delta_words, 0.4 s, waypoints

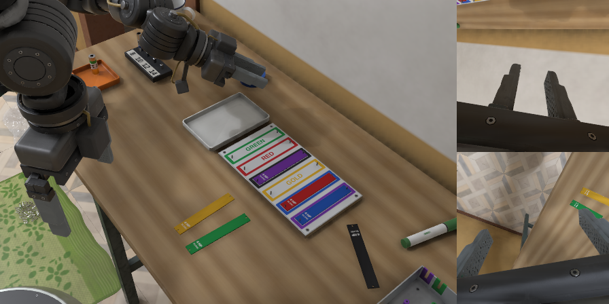R -182 471 396, 0 100 0, 26 0 97, 110. L 59 607 801, 87 49 3, -5 1 100, 32. Camera 746, 0 72 70, 100 0 0

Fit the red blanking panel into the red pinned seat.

R near 1 tipaway 0 L right 94 near 115 tipaway 1 ccw 24 tipleft 12
